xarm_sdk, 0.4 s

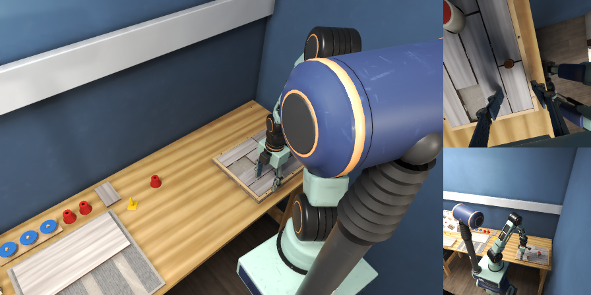R 346 -161 42, 0 0 -100, -99 -13 0, 72. Base. Camera -151 418 975, 56 -41 -72, -56 -83 4
arm.set_servo_cartesian([345.9, -160.7, 42.4, -179.9, 0.1, -82.8])
arm.set_gripper_position(444)
base.move(0.0, 0.0, 0.0)

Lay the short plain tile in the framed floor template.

arm.set_servo_cartesian([352.1, -148.1, 87.6, -179.9, 0.1, -85.1])
